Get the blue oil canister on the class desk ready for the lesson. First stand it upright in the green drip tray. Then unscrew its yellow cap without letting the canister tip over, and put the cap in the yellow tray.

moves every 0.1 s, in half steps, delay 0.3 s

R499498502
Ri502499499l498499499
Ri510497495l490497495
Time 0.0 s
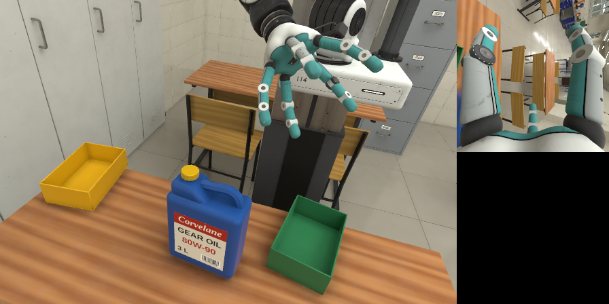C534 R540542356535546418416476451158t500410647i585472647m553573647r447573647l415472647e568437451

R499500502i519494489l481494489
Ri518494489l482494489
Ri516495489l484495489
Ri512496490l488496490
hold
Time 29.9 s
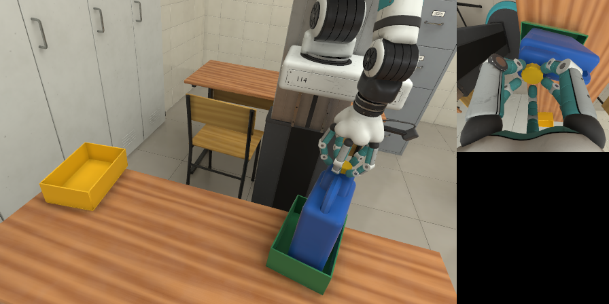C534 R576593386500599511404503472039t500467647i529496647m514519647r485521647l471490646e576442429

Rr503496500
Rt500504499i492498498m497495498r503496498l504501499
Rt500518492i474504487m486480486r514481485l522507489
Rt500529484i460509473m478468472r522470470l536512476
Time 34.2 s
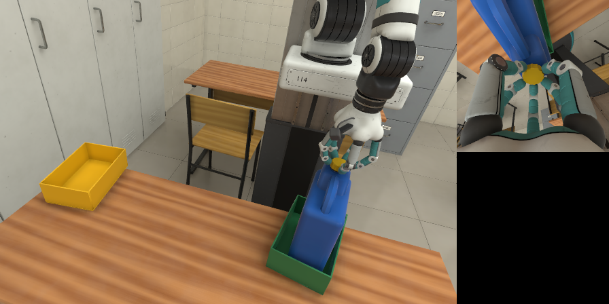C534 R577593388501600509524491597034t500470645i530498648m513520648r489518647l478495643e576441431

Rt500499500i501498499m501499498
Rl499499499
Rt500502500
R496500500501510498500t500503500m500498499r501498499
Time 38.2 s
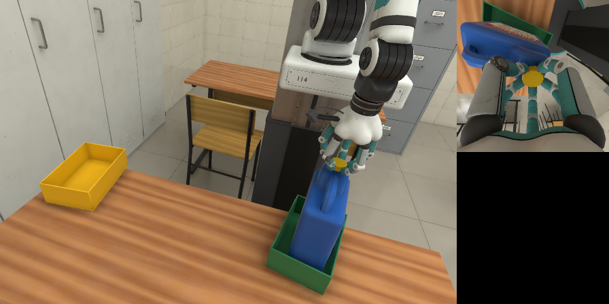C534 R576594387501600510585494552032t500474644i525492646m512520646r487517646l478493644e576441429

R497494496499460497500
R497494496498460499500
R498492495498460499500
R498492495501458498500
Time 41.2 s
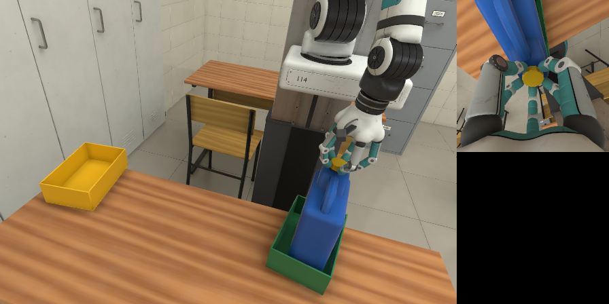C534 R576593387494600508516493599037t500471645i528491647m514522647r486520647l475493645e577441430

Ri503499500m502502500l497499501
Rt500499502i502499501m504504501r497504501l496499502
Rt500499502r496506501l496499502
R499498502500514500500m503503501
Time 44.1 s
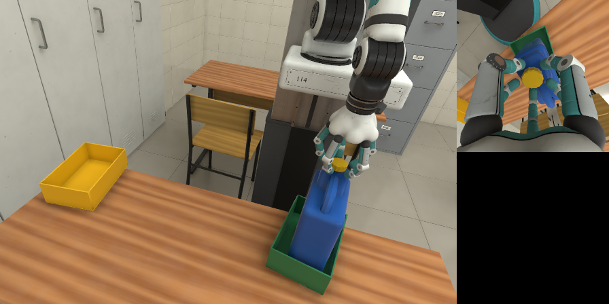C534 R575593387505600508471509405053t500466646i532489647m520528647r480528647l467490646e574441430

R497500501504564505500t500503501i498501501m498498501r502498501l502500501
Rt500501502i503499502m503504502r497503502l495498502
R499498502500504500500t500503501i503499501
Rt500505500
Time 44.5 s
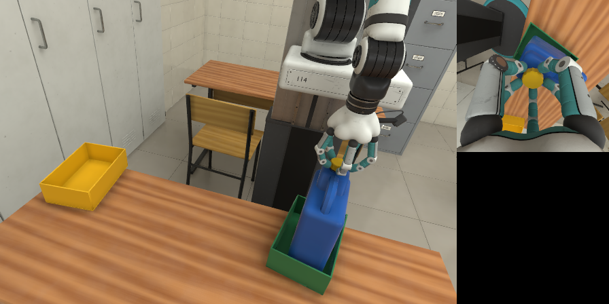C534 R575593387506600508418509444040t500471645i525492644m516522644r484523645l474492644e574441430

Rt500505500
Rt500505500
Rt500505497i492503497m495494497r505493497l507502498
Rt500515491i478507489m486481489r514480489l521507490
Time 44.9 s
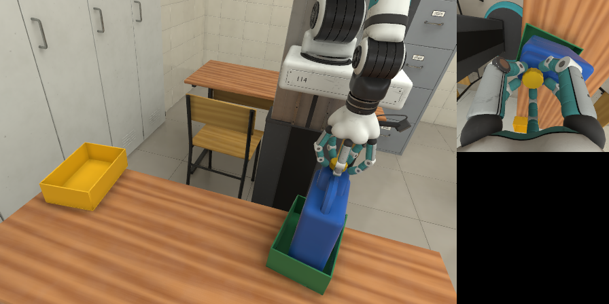C534 R575593387506600508412509454044t500474647i529490647m518525646r481526647l469490646e574441430

Rt500526483i465511477m478470477r522469477l535511478
Rt500531478i464512471m476468471r525466469l537512472
Ri465512473m477469472r524467470l535511474
Rm477470473
hold
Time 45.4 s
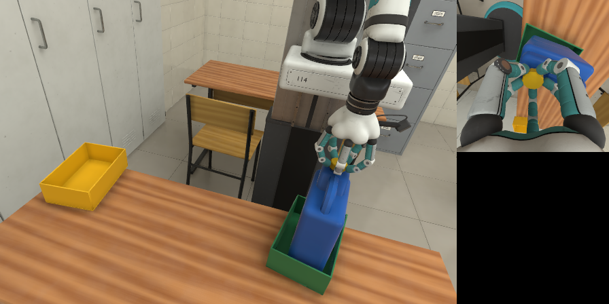C534 R576594387506600508412509453035t500476646i522492644m515520644r484522645l476492644e574441430

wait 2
R496496503500492500500
R496496503499456497500
R497496501497416494500
R497496501497394494500
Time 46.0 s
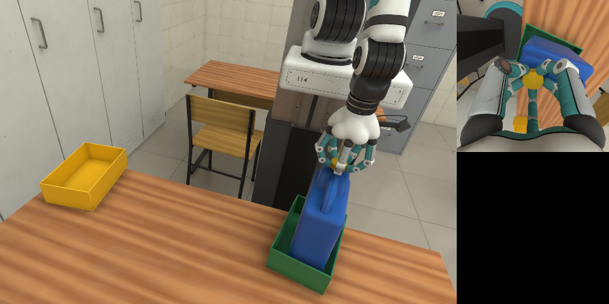C534 R576594387506600508412509453034t500477645i522493643m515520644r484521645l476492644e574441430

R497496501497390494500
R498496499497388492500
R498496499497390492500
R498496499498390490500r525469471l535510475
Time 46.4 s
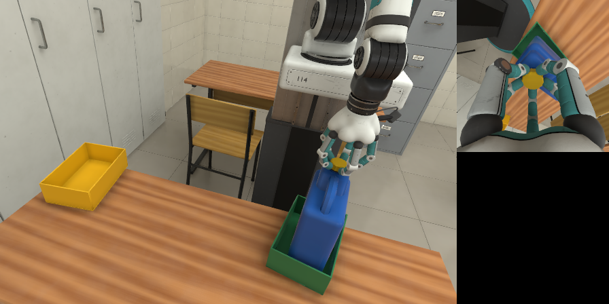C534 R576594387504600509446509417034t500477645i522493644m515520644r484521645l476492643e575441430

R498496499498390490500
R501496498500388491500
R501496498500388491500i465512472m476470472l534509477
R501496498501390489500
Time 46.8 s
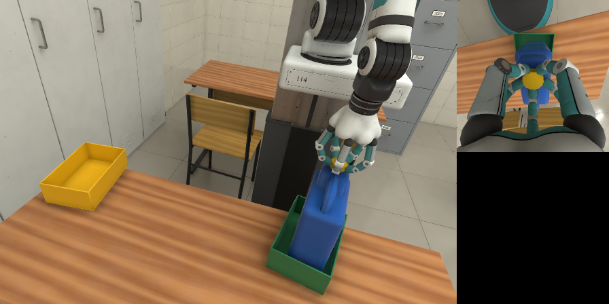C534 R575594387501600509522509403034t500477645i522492644m515520644r484521644l476492643e575441430

R500496500501390489500
R502496501503390490500t500529480i464512471m475470471r523468472
R502496501505390491500
R502494501505390491500m474470470l533507479
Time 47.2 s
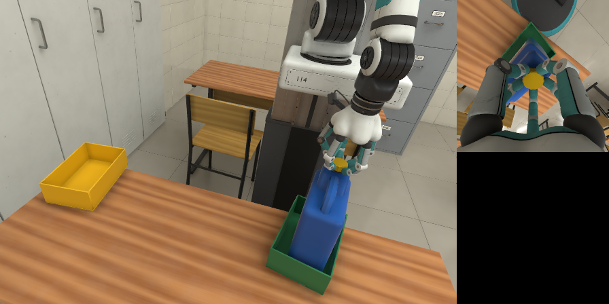C534 R575593387499600509586506449034t500477645i522492644m516520645r485521644l477493642e576441430

R503492504505390491500
R503492504505388491500
R501494503506388492500r523467471l534507477
R499494502505390494500
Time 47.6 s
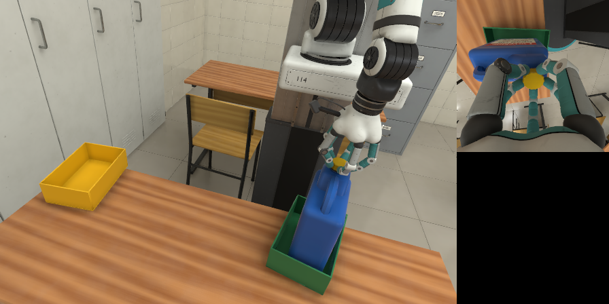C534 R575593387497600508597501526034t500477645i523493644m516520645r485522644l477493642e576441430

R498494504504400493500
R498496504503436495500
R496498503501476498500
hold
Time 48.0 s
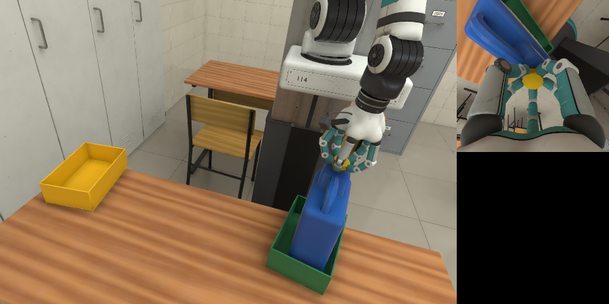C534 R576592387495600508547495588034t500477645i522493644m515520644r484521645l476493643e577441432

hold
hold
hold
hold
R497500501
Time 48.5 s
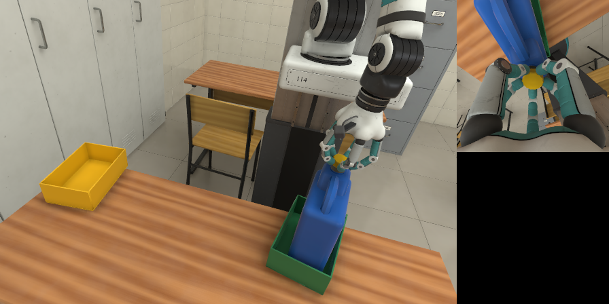C534 R576592387495600508521493598034t500477645i522493644m515520644r484521645l476493643e577441432

hold
Ri465511472m474471470r524468470l535506476
hold
R499498502
R499492502
R499484502
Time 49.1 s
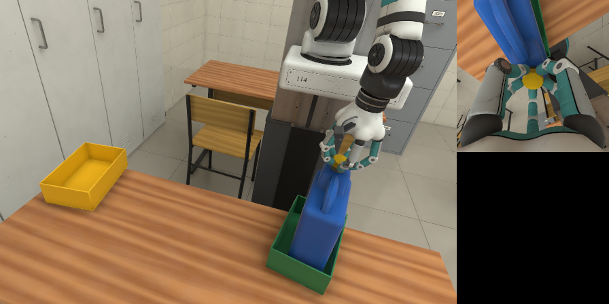C534 R575592387495600508521493598034t500477645i522493644m515520644r484521645l476492643e577441432

R496476500
R491470495498502499500
R474468484494508499500
R452472471488518501500
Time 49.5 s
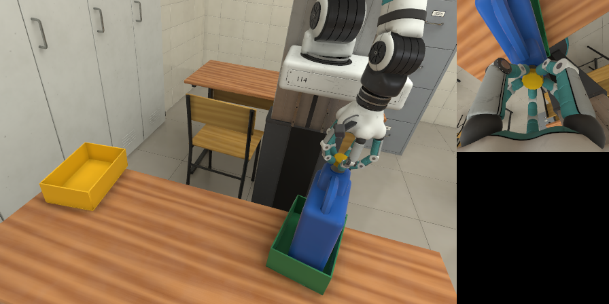C534 R576590387495600508521493598034t500477645i522493644m515520644r484521645l476492643e577440434

R429480463486526502500
R409488462486532502500
R399494465486534502500
R397500473484534501500
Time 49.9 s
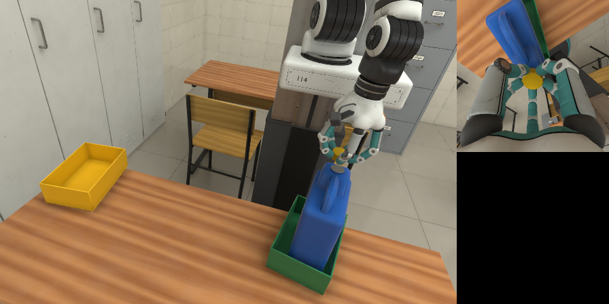C534 R572585384495600505525496597034t500477645i522493644m515520644r484521645l476492643e575439439

R396502484480532503500
R396504491478532507500
R397506498478530507500
R395508502478530509500
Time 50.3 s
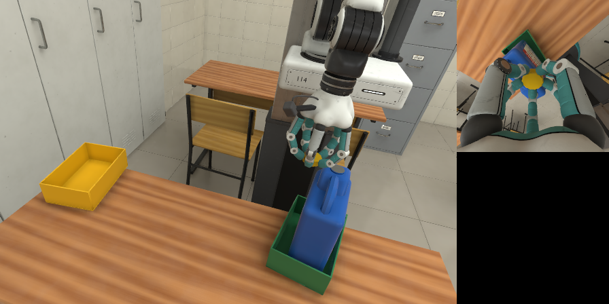C534 R550583375495600494550508587034t500477645i522493644m515520644r484521645l476492643e570439438

R393508506477530510500t500529481r526469470
R393510510477530513500
R392512516479528514500
R393514519481526515500
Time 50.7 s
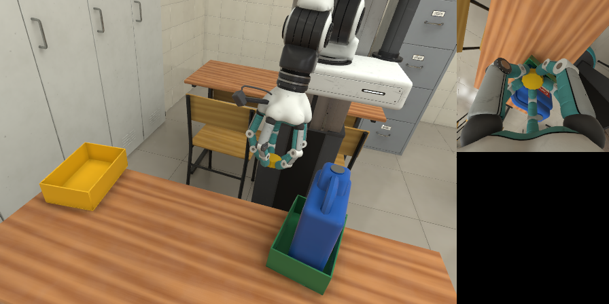C534 R528584374488597481567522571034t500477645i521493644m515520644r484521645l476492643e564440437

R393514523481526515500
R391516527484526514500
R390516533486524513500
R393518537486522513500
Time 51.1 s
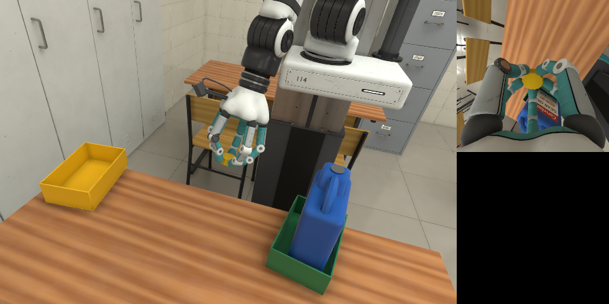C534 R508586375476593471576536554034t500477645i522493644m515520644r484521645l476492643e556442435

R397518537488522514500
R399518538491522513500
R400520541493522510500
R401522543495520509500
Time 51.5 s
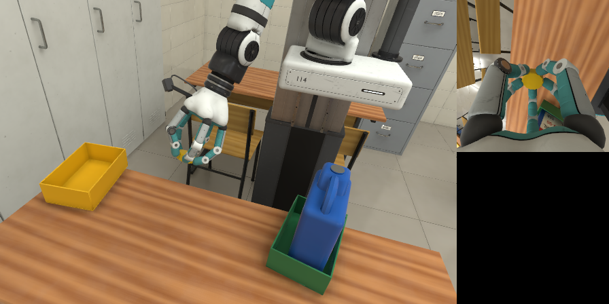C534 R482590381461585466580550532034t500477645i522493644m515520644r484521645l476492643e544447433

R405522545497520505500
R405522548500520500500
R406522550503518495500
R408524551505518491500
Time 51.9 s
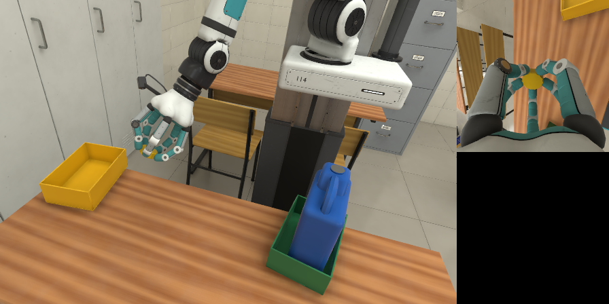C534 R463594388451581468581556518034t500477645i522493644m515520644r484521645l476492643e532453432

R412526553506518488500
R416526553507518486500
R418526554508516484500
R418530559507516481500
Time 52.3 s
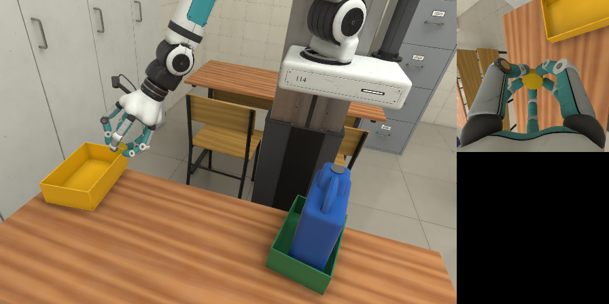C534 R443599399448582475583555508034t500477645i522493644m515520644r484521645l476492643e520460435

R418534563507516479500
R421538565506516480500
R428544564505514482500
R436552563503514486500
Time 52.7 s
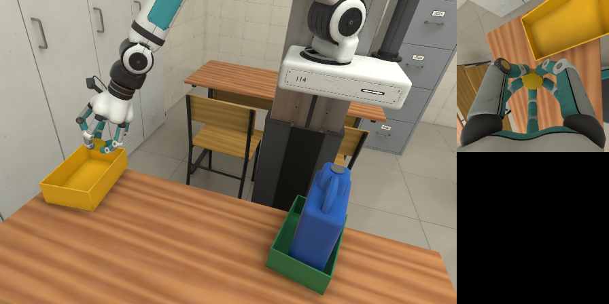C534 R422607411457590487590543498034t500477645i522493644m515520644r484521645l476492643e509470438

R446554556502512488500
R462554543502510492500i465510472m475470470l535507477
R475550530500506496500
R488542519
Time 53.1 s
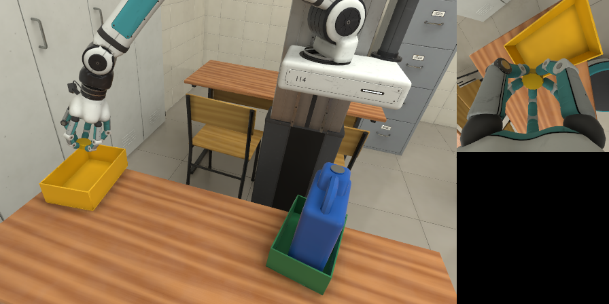C534 R407617425470595494595530489034t500477645i522493644m515520644r484521645l476492643e498486443

R495528509500502500500
R501512503
hold
hold
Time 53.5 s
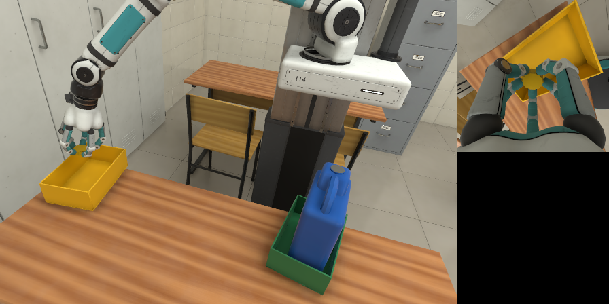C534 R400628432475597496596525485033t500477645i521492644m515520644r484521645l476492644e492500446

hold
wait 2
R504496500
hold
R504496500
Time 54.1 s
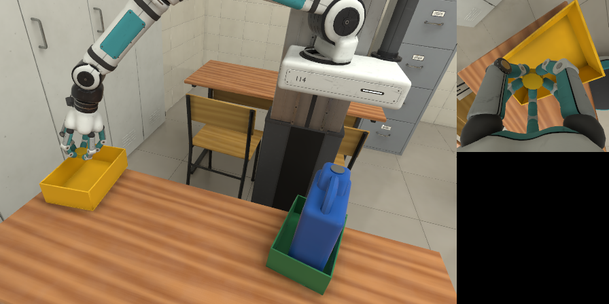C534 R400630432474597496596525484033t500477645i521492644m515520644r484521645l476492644e492501446

hold
hold
R502518501
R502540501500502500500
R502558501
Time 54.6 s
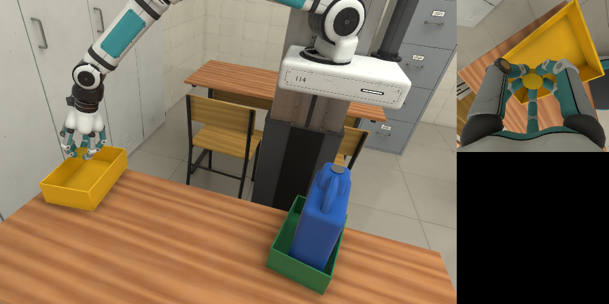C534 R401630432474597496596525484033t500477645i521492644m515520644r484521645l476492644e492501446

R502564501500502500500
R504564502
R502558501
R502548501
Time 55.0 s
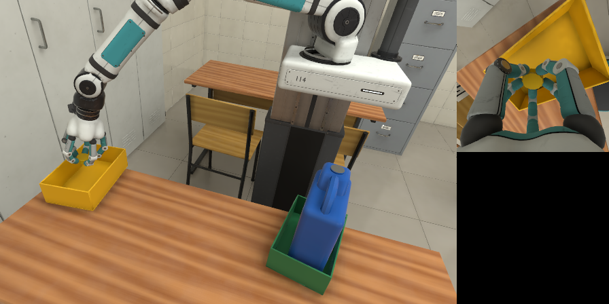C534 R400637432475597496596525484033t500477645i521492644m515520644r484521645l476492644e490507446

R502538501t499522487i472508481m480476479r521475479l528506484
R502528501t500508497i489503495m492491495r508490495l510502496
R504518502t500499500i500500501m500500501r500500501l501500500
R502508501i501500500m500501500r500501500l500500499
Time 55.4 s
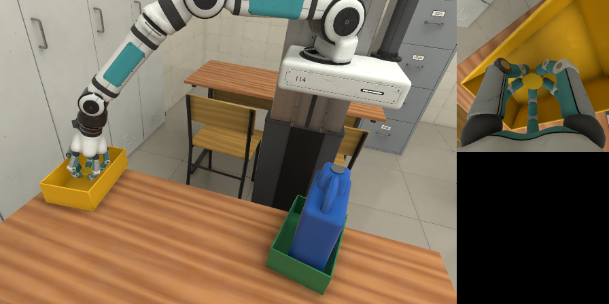C534 R400650432475597496596524483033t500477645i521492644m515520644r484521645l476492644e489518445

Rt500500499r500500499l500500499
Rt500500499i500500499m500500499r500500499l500500499
Rt500499499i500500499m500501499r500500499
R504494500l500499500
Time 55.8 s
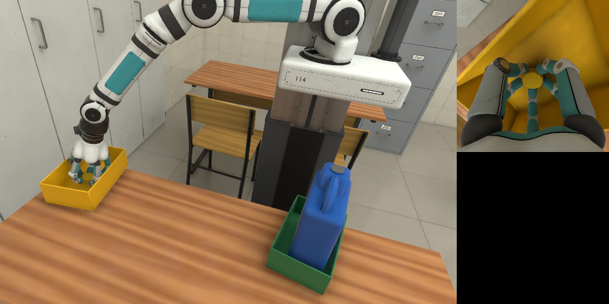C534 R400655432475597496595525483038t500474646i523492645m516521645r483523646l474491645e488523445

R504480502i500500499r500500499
R502464501
R500446500
R502436501t500499500i502499500m501501500r499502500l498500500
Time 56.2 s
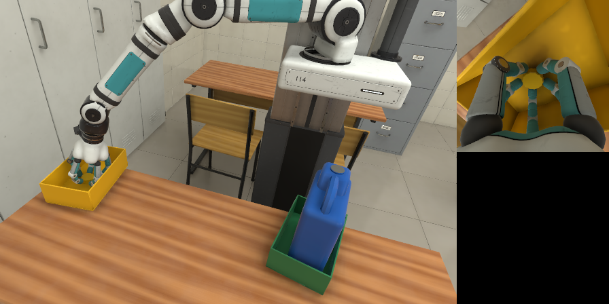C534 R401655432475597496595524483040t500473645i524492644m517522644r482523645l473491644e488523445

R502422501t500492501i509497501m504506501r496506501l491498501
R504414502t500488502i513496503m507510502r494510502l487496502
R508404502499500502500t500485502i515496503m509512502r492511502l485495502
R516398504499500506500t500486501i514496502m509512502r492512502l486496502
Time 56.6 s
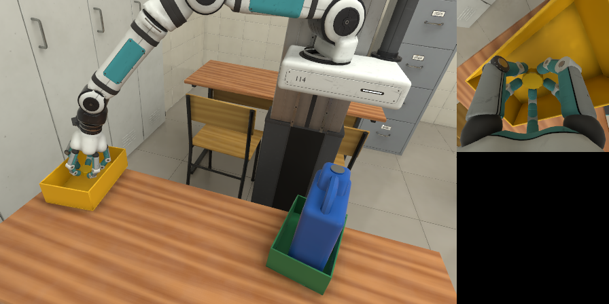C534 R400645432474597496595525483041t500473645i525491644m517523644r482524644l473491644e489513445

R527396505499500506500t500487500i513496501m508512501r492511501l487496501
R537398506499500506500t500488500i512496500m508511500r492511500l488496500
R546404508499500506500t500488500i512496500m508511500r493510500l488496500
R550412508500500504500t500488500i512496500m508510500r493510500l488496500
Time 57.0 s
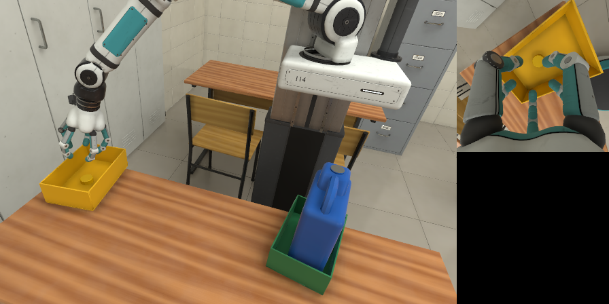C534 R402626433472596496595527483069t500458647i539487646m525534646r475535647l458486646e493496446

R548426507499500502500t500488500i512496500m507510500r493510500l488496500
R542440506499500502500t500489500i512496500m507510500r493510500l488496500
R533456506t500489500i512496500m507510500r493510500l488496500
R522470505t500489500i512496500m507510500r493510500l488496500
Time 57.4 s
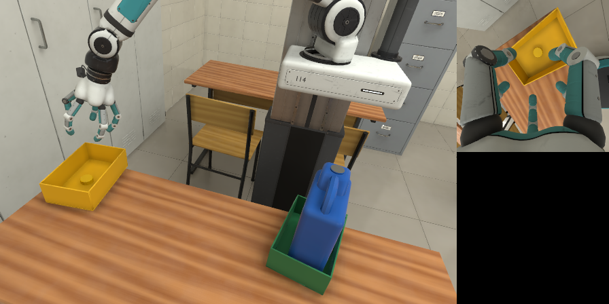C534 R410606434467594495593531483099t500443647i553482647m534547647r466547647l444482647e503475448

R512484502t500489500i511497500m507510500r493510500l489496500
Rt500489499i511497499m507509499r493510499l489497499
Rt500489499i511497499m507509499r493510499l489497499
Rt500489500i511496500m506509500r494508500l491497500
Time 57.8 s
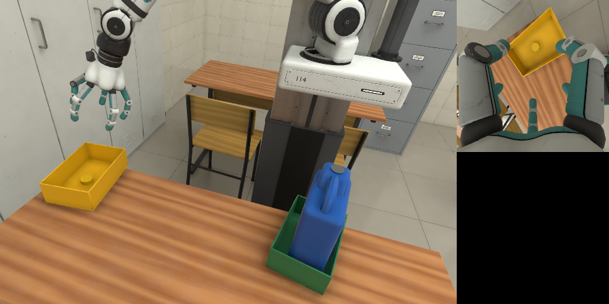C534 R417596435466594495593532483128t500429647i567478647m542558647r458559647l430477647e511466449

Rt500494501i508497500m504506500r496505500
Rt500495500
hold
hold
